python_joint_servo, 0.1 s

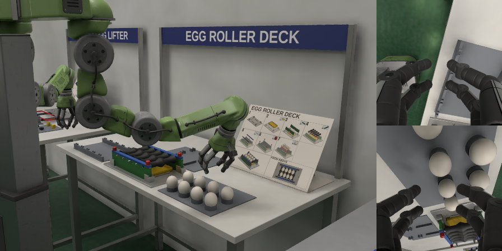R joints 41 -4 59 51 141 151 -65, 452 -395 960, 12 39 -91, -87 48 9, 53, tips 19 -35 147, 18 34 147, -18 35 147, -18 -35 147. L joints 32 15 54 38 129 136 -86, 517 473 989, 0 0 -100, 100 -5 0, 22, tips 18 18 147, 18 -19 147, -18 -19 147, -18 19 146. Torso joints 792. Base. Camera -736 -1071 1434, 81 54 -23, 55 -83 0
right.servo_j([0.714, -0.066, 1.024, 0.889, 2.466, 2.634, -1.137])
right.gripper.move(0.053)
right.move_thumb(0.019, -0.035, 0.147)
right.move_index(0.018, 0.034, 0.147)
right.move_middle(-0.018, 0.035, 0.147)
right.move_ring(-0.018, -0.035, 0.147)
left.servo_j([0.563, 0.258, 0.940, 0.667, 2.249, 2.374, -1.504])
left.gripper.move(0.022)
left.move_thumb(0.018, 0.018, 0.147)
left.move_index(0.018, -0.019, 0.147)
left.move_middle(-0.018, -0.019, 0.147)
left.move_ring(-0.018, 0.019, 0.146)
torso.move(0.792)
base.move(0.000, 0.000, 0.000)

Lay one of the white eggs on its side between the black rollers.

right.servo_j([0.848, 0.152, 0.970, 0.589, 2.462, 2.625, -1.514])
right.move_thumb(0.019, -0.035, 0.146)
left.servo_j([0.563, 0.256, 0.941, 0.667, 2.248, 2.374, -1.504])
left.move_thumb(0.018, 0.019, 0.147)
left.move_middle(-0.018, -0.018, 0.147)
left.move_ring(-0.018, 0.018, 0.146)
